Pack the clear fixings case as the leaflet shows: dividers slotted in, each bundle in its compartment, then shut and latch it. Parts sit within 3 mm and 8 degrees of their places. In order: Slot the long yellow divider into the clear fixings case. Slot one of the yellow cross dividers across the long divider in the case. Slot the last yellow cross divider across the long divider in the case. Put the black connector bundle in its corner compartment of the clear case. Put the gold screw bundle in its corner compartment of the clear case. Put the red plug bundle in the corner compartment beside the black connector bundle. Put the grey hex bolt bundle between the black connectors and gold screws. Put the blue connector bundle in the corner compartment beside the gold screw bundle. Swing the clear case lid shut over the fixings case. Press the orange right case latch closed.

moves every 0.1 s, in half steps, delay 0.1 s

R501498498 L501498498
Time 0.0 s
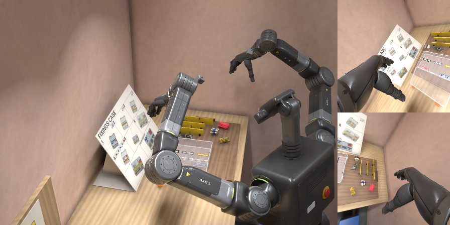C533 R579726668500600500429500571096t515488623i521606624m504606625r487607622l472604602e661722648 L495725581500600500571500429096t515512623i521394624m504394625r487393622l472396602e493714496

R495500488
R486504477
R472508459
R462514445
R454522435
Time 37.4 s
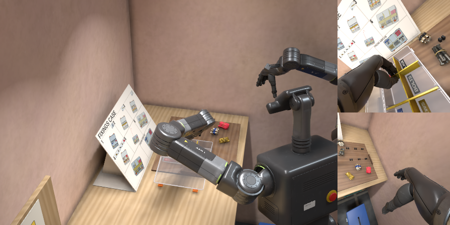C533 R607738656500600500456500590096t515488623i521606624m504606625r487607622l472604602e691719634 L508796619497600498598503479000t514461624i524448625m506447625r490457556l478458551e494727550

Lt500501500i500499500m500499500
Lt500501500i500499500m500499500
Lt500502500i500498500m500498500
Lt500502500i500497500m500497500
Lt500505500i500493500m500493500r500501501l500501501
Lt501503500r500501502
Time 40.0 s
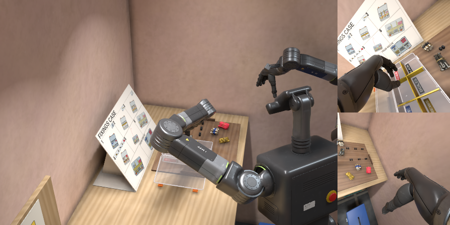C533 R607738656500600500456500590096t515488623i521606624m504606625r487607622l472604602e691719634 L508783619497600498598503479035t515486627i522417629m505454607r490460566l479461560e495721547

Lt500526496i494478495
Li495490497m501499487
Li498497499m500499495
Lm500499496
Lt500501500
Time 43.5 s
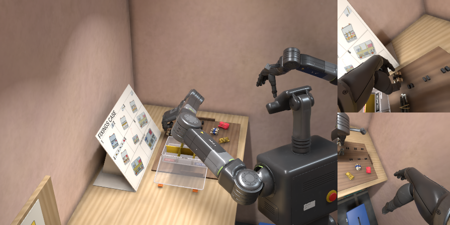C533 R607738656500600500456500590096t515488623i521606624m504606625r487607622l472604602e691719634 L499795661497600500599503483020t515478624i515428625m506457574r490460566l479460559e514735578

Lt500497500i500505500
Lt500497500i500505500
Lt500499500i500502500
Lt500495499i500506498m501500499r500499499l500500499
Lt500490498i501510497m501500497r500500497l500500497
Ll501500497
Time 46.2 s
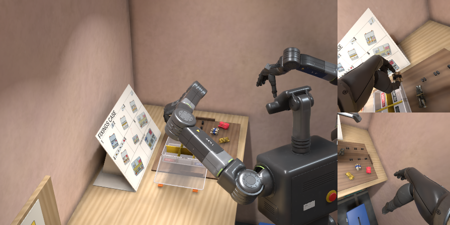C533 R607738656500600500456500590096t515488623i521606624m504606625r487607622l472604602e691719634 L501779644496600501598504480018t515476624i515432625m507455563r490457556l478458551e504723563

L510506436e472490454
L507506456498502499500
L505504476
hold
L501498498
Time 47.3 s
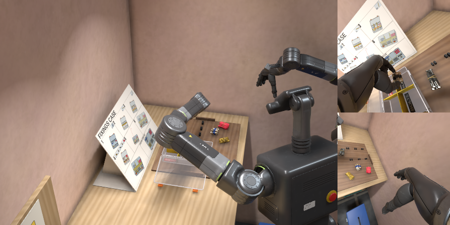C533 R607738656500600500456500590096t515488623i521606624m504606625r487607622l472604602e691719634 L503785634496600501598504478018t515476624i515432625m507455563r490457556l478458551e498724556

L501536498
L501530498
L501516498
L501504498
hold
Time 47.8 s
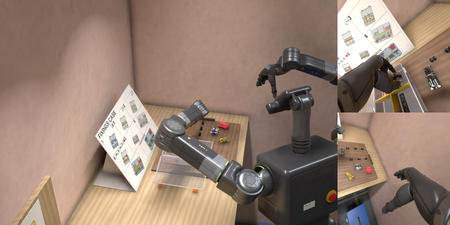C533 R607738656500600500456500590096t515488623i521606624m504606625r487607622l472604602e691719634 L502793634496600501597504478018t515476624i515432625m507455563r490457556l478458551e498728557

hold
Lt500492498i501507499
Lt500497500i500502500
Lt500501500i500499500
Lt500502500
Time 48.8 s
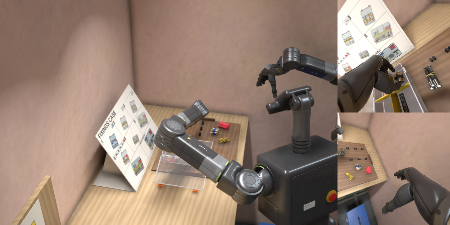C533 R607738656500600500456500590096t515488623i521606624m504606625r487607622l472604602e691719634 L502793634496600501597504478021t515479624i515429625m507456567r490459559l479460553e498728557

hold
L501494498t500502500i500498500l500500501
L502478499l500500501
L506460500500504500500t501500500i501500500l500500501e504480495
L520448502500512500500t500499500i500502500m500500501r500500501l500500501e510470495
L538446505500520500500i500501500m500500503r500500502l500500502
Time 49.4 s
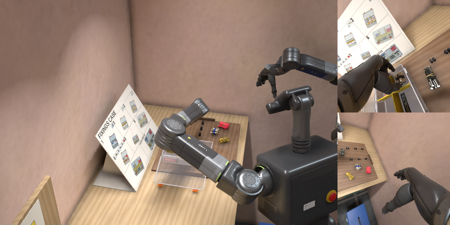C533 R606738656500600500456500590096t515488623i521606624m504606625r487607622l472604602e691719634 L504786635497600501597504474022t515479624i515428625m507456569r490459561l478460555e499724556

L554462507500528500500t500499500m500500504
L563468512500534500500r500500502l500500502
L568480511500536500500m499500502r500500502
L568482511500536500500r500500502l500500502
L568484511500538500500m500500501e510492509
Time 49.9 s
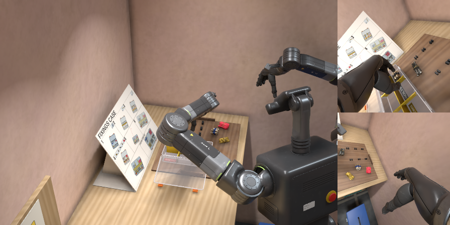C533 R607738656500600500456500590096t515488623i521606624m504606625r487607622l472604602e691719634 L518779638497600502587504450021t515478624i515428625m506457573r490459564l478460558e501720557

L568488511501538498500r500501501l501500501e512490510
L568492511501536498500r500501501
L568498511501536498500l501501501
L567500513500536500500r500500501
L566502511500536500500
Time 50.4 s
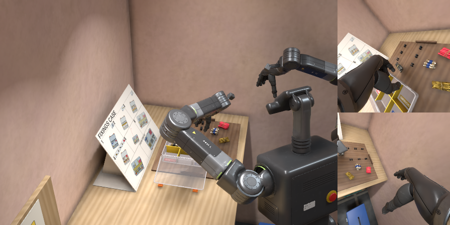C533 R607738656500600500456500590096t515488623i521606624m504606625r487607622l472604602e691719634 L537777641498600502565503424021t515478624i515428625m506457574r490460566l479461560e504719560

L568504511501536498500e513502518
L568506511502536499500
L568508511502536501500
L566510511500536500500
L554508509501530498500
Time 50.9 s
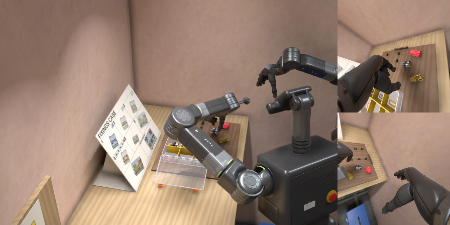C533 R607738656500600500456500590096t515488623i521606624m504606625r487607622l472604602e691719634 L554780645498600503537504407021t515478624i515428625m506457574r490460566l479461560e508721566

L540506505501522498500
L522502502501512498500
hold
hold
L499498498500500500500
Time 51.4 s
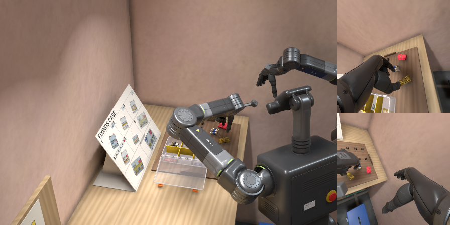C533 R607738656500600500456500590096t515488623i521606624m504606625r487607622l472604602e691719634 L562781646499600503524503403021t515478624i515428625m506457574r490460566l479461560e509722568

hold
L499500498
L499514498e501502502
L499530498e502508507
L501544498502498501500
L501552498
L501552498500498500500
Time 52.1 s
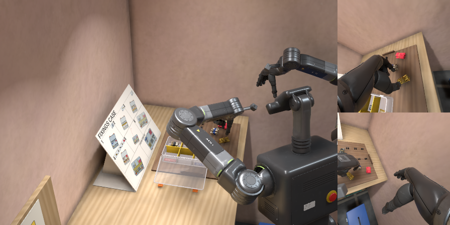C533 R607738656500600500456500590096t515488623i521606624m504606625r487607622l472604602e691719634 L562790646499600504524504403021t515478624i515428625m506457574r490460566l479461560e509726570

L499546498
L501538498
L501530498
L499518498
L499504498
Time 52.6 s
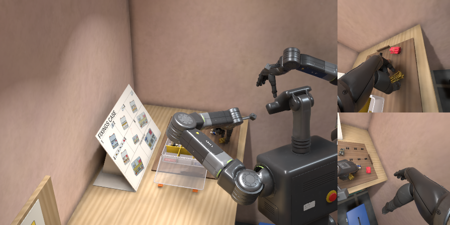C533 R607738656500600500456500590096t515488623i521606624m504606625r487607622l472604602e691719634 L562799646499600503525503403021t515478624i515428625m506457574r490460566l479461560e509731572

hold
Lt500498500i500502500
Lt500495500i500504500
Li500504500
Lt500496500i500504500
Lt500496500i500504500
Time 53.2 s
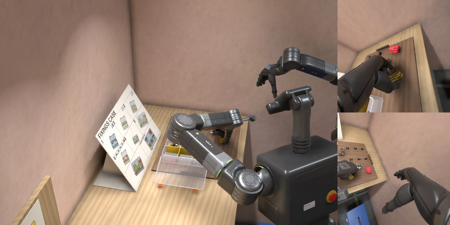C533 R607738656500600500456500590096t515488623i521606624m504606625r487607622l472604602e691719634 L562800646499600503525503403014t515473624i515432625m507457574r490460566l479461560e508732572

Lt500496500i500504500
Lt500500499i500501500
Lt500496499i500505499m500500499r500500499l500500499
Lt500492498i501509498m500500497r500500497l500500497
Lt501491498l501500497
Lt501490498i502510498m500500497r500500497
Lm500500497r500500497l501499497
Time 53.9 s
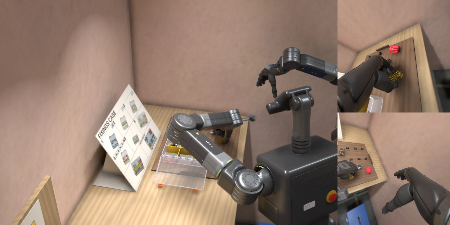C533 R607738656500600500456500590096t515488623i521606624m504606625r487607622l472604602e691719634 L562800646499600503525503403011t515472624i515434625m507457571r490460563l479461557e508731572

Li501510497m500500497r500500497
Lm500500497r500500497l500500498
L501496498m500500497r500500497l500500498
L501480498e503484497
L499458498m500500497r500499498l500499498e504474493
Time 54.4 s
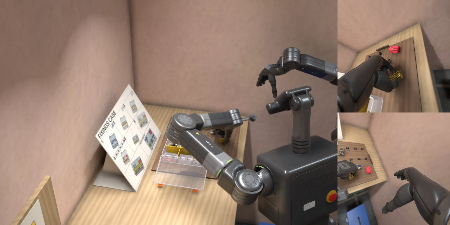C533 R607738656500600500456500590096t515488623i521606624m504606625r487607622l472604602e691719634 L562798646499600503525503403011t515472624i515435625m507456566r491460559l479460553e509730572

L499438498e501470488
L499430498e500468485
L499438498m500499499r499499499l500499499e503472490
L499454498e504480493
L500476500
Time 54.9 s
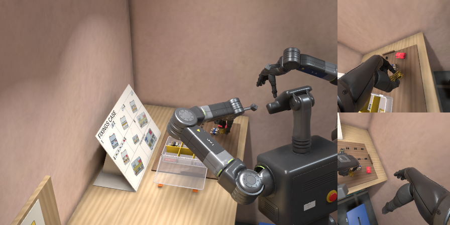C533 R607738656500600500456500590096t515488623i521606624m504606625r487607622l472604602e691719634 L562784646499600503525503403011t515472624i515435625m507456563r490458557l479459551e509723569

L501488498m500499499r500499499l500499499
hold
hold
L487496488500496500500
L471494477500490500500
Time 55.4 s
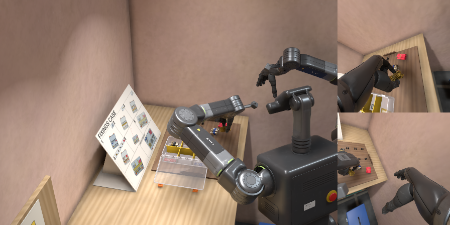C533 R607738656500600500456500590096t515488623i521606624m504606625r487607622l472604602e691719634 L561783646499600503526503403012t515472624i515435625m507455562r490458556l478458551e509722568

L454494464500484500500
L444494455500482500500
L436498448500478500500e463496450
L431502444500476500500e464496446
L437508446500478500500e467500449
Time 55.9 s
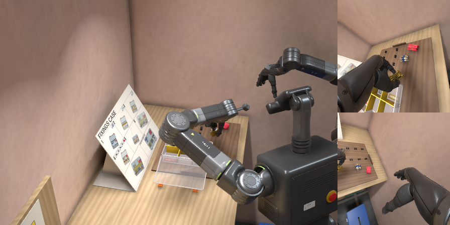C533 R607738656500600500456500590096t515488623i521606624m504606625r487607622l472604602e691719634 L545783633499600503544504410012t515472624i515435625m507455562r490458556l478458551e500722556

L447508453500480500500
L458508465499484502500
L471506477499490502500
L487504488
hold
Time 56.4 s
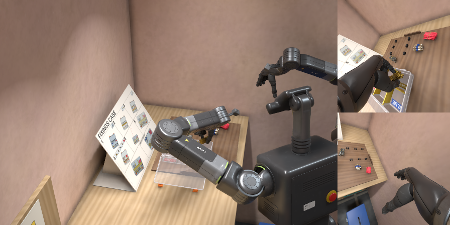C533 R607738656500600500456500590096t515488623i521606624m504606625r487607622l472604602e691719634 L536785626498600503553504415012t515472624i515435625m507455562r490458556l478458551e495723549

L501498498
hold
L501500498
L501512498
L501526498
L501534498
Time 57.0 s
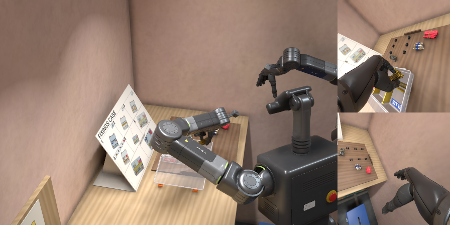C533 R607738656500600500456500590096t515488623i521606624m504606625r487607622l472604602e691719634 L536789627498600503553504415012t515472624i515435625m507455562r490458556l478458551e494725549

L501534498
L501532498
L501528498e500512508
L501526498e500506506
L501522498t500492498i501507498r500499500
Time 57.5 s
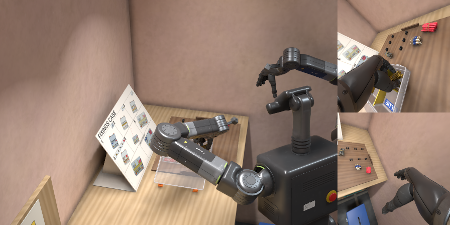C533 R607738656500600500456500590096t515488623i521606624m504606625r487607622l472604602e691719634 L536797627498600503553504415012t515472624i515435625m507455562r490458556l478458551e494728552

L501512498t500497500i500502500r500499500
Lt500501500i500499500r500501500
L499494498t500501500i500499500r500501500
L499490498t500501500
L501488498
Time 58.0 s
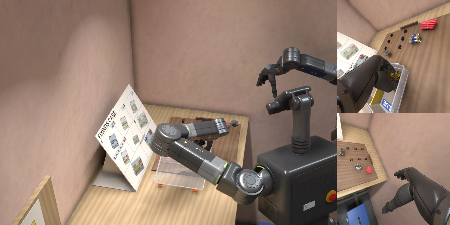C533 R607738656500600500456500590096t515488623i521606624m504606625r487607622l472604602e691719634 L536798626498600503553504415014t515473624i515433625m507455562r490458556l478458551e494729552

L501488498t500501500m500500501r500500501l500500501
L500490500m500501505r500501504l500502504
Li500499500m500502507l501503504
Lm499500505r500501507l500501503
Lm499499504l500500502
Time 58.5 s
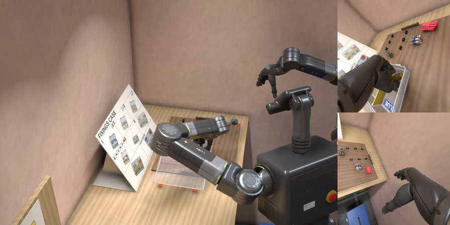C533 R607738656500600500456500590096t515488623i521606624m504606625r487607622l472604602e691719634 L536796627498600503553504415015t515474625i515432625m507456569r490459561l478460555e494728551

Lt500496500i500503500m500500506r500500505l500501505
Lt500494500i500505500m500501505
Li500505500r500500501
Lt500495500i500505500
Lt500495500i501505500
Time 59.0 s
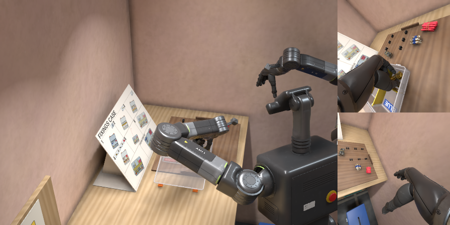C533 R607738656500600500456500590096t515488623i521606624m504606625r487607622l472604602e691719634 L536796627498600503553504415006t515468625i515437626m506457574r490459566l478461559e494728551

Lt500500499
Lt501496499i501504499m500500499r500500499l501499499
Lm500500497r500500498l501499498
Lt500494499i500504499r500500497
Lt500495499m500500497l500500498
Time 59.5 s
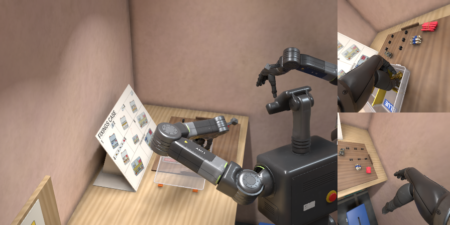C533 R607738656500600500456500590096t515488623i521606624m504606625r487607622l472604602e691719634 L536796627498600503553504415005t515467625i516439626m506457571r490459563l479460558e494728551

Lr500500498l500500498
L501500498
L501500498500502500500
L501500498498516499500
L501498498498530499500
L501498498499538498500
